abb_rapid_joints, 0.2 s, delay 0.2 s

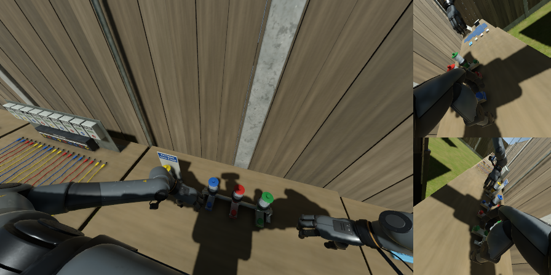R joints 60 109 -95 132 129 -32 -79, 338 -300 236, 1 0 -100, 17 99 0, 62, tips 16 7 124, 27 86 125, 6 86 124, -16 86 121. L joints 6 73 -49 130 70 -39 -36, 341 169 151, -1 0 -100, -17 99 0, 62, tips 17 -7 123, 27 -86 125, 6 -86 125, -16 -86 121. Torso joints 874. Base. Camera 128 25 814, 70 21 -68, 29 -96 0
T_ROB_R: MoveAbsJ [60.0,108.5,-95.4,132.0,128.5,-32.1,-79.4], vmax, fine, tool0;
T_ROB_R: g_MoveTo 62.1;
T_ROB_R: Set_thumb [16.2,7.3,123.8];
T_ROB_R: Set_index [27.1,85.8,124.7];
T_ROB_R: Set_middle [5.6,86.0,124.5];
T_ROB_R: Set_ring [-16.1,85.6,121.3];
T_ROB_L: MoveAbsJ [5.6,73.5,-49.0,130.3,69.7,-38.7,-36.0], vmax, fine, tool0;
T_ROB_L: g_MoveTo 62.0;
T_ROB_L: Set_thumb [16.7,-7.4,123.5];
T_ROB_L: Set_index [27.1,-85.6,124.7];
T_ROB_L: Set_middle [5.6,-86.2,124.6];
T_ROB_L: Set_ring [-16.1,-86.1,121.2];
Set_torso [873.5];
Set_base [0.0,0.0,0.0];

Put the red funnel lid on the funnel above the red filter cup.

T_ROB_R: MoveAbsJ [60.0,108.6,-95.4,132.2,128.4,-32.1,-79.4], vmax, fine, tool0;
T_ROB_R: g_MoveTo 62.3;
T_ROB_R: Set_thumb [16.3,7.2,123.8];
T_ROB_R: Set_index [26.9,85.7,124.7];
T_ROB_R: Set_middle [5.6,86.9,124.4];
T_ROB_R: Set_ring [-16.2,85.8,121.3];
T_ROB_L: MoveAbsJ [4.2,71.7,-50.6,127.0,68.8,-36.5,-37.9], vmax, fine, tool0;
T_ROB_L: Set_thumb [16.8,-8.0,123.7];
T_ROB_L: Set_index [27.5,-85.8,124.7];
T_ROB_L: Set_middle [5.6,-86.6,124.7];
T_ROB_L: Set_ring [-16.1,-85.8,121.2];
Set_base [0.1,0.0,0.0];
